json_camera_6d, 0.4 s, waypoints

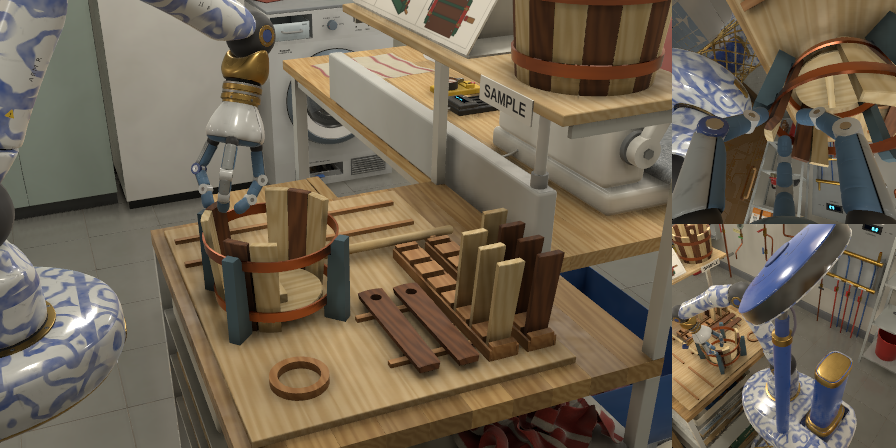R -167 -33 1225, -16 99 4, 88 16 -45, 36, tips 0 -29 147, 21 12 146, -21 13 146. Base. Camera 1565, -2 -90 -44
{"arm": {"position": [-0.167, -0.033, 1.225], "rotation": [0.453, 0.034, 0.891, 0.877, 0.159, -0.453], "gripper": 0.036, "thumb": [0.000, -0.029, 0.147], "index": [0.021, 0.012, 0.146], "middle": [-0.021, 0.013, 0.146]}, "base": [0.000, 0.000, 0.000]}

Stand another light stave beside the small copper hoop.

{"arm": {"position": [-0.131, -0.047, 1.204], "rotation": [0.546, -0.041, 0.837, 0.826, 0.194, -0.529], "gripper": 0.034, "thumb": [0.000, -0.026, 0.147], "index": [0.021, 0.012, 0.146], "middle": [-0.021, 0.013, 0.146]}, "base": [0.000, 0.000, 0.000]}
